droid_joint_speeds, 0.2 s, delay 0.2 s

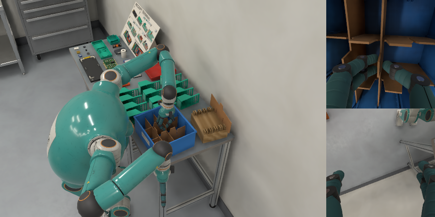R joints 106 124 -55 129 124 -100 -53, 299 -381 1042, -1 0 -100, 0 100 0, 126, tips 0 -75 146, 12 74 147, -12 74 147. L joints 114 62 -79 130 101 -80 -64, 352 95 882, -9 -5 -99, 90 42 -10, 7, tips 0 12 144, 12 -12 146, -12 -12 146. Torso joints 395. Base. Camera 243 -1112 2201, 6 71 -70, 100 -8 0

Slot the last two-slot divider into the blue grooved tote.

[0.02, 0.00, 0.03, -0.01, 0.02, -0.03, 0.01, 0.00, 0.000, 0.000, 0.000, 0.000, 0.000, 0.000, 0.000, 0.000, 0.000, 0.32, 0.12, 0.12, -0.09, 0.40, -0.14, 0.04, 0.92, 0.000, 0.000, 0.000, 0.000, -0.005, -0.001, 0.000, 0.000, 0.000, -0.009, 0.000, 0.000, 0.00]
